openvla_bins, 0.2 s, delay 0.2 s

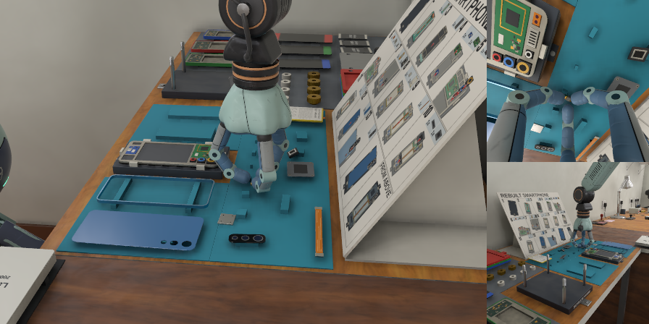R 16 29 778, 0 88 47, 97 11 -21, 12, tips 0 -14 133, 12 7 133, -12 7 132. Base. Camera 399, 0 -88 -47

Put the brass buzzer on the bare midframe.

128 128 128 128 128 128 17 128 130 127 127 127 127 129 127 127 128 128 128
